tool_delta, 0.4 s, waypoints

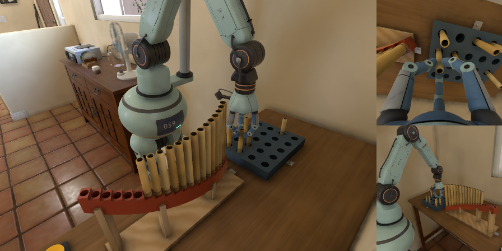R 153 404 594, 0 100 0, 93 0 38, 12, tips 0 -13 146, 12 7 147, -13 8 147. Base. Camera 520, -3 52 85, 100 7 0

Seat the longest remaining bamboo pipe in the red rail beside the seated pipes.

R500500496500500500488t500517492i480488487m522487486
